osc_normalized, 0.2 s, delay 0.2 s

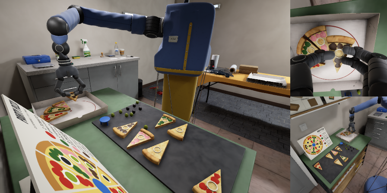R 662 -523 69, -2 2 -100, -85 53 2, 17, tips 0 -21 158, 15 19 160, -15 18 160. Base. Camera 1194 135 394, -85 -32 -41, -36 93 2

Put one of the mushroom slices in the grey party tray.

[0.002, -0.019, -0.035, 0.002, -0.001, -0.038, 0.97, 0.000, 0.000, 0.000, 0.000, 0.000, 0.000, 0.000, 0.000, 0.000, 0.000, 0.000, 0.000]
